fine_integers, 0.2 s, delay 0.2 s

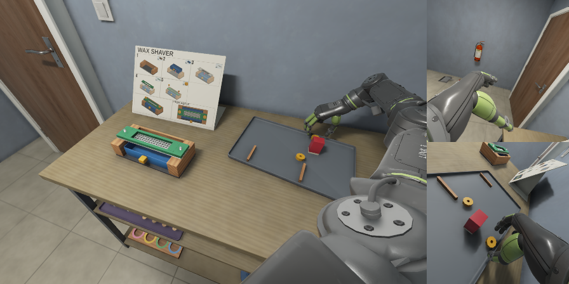R 309 -697 45, 0 0 -100, 74 67 0, 51, tips 15 14 125, 24 80 125, 7 80 126, -10 41 66, -21 39 59. L 461 257 493, 78 -35 -52, -51 -84 -20, 96, tips 15 12 123, 21 -106 124, 4 -106 125, -13 -107 122, -28 -104 102. Base. Head -35 43. Camera 88 -49 515, 60 -41 -69, -57 -82 0
30881,-69690,4462,-12681,-28723,-17,5113,1466,1377,12485,2362,7987,12507,652,7993,12558,-993,4058,6594,-2103,3931,5944,46143,25721,49345,25251,-8513,14857,9600,1505,1198,12309,2111,-10566,12424,395,-10620,12530,-1256,-10689,12155,-2815,-10438,10221,0,0,0,-6058,7578

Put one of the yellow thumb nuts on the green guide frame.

30831,-69717,2888,-12685,-28725,-15,3511,1473,2292,12488,2362,7155,12564,650,7147,12558,-997,4060,6611,-2073,3927,5935,46159,25717,49340,25247,-8508,14857,9600,1505,1196,12309,2111,-10566,12423,395,-10620,12530,-1256,-10689,12155,-2815,-10438,10221,8,1,-1,-6063,7578
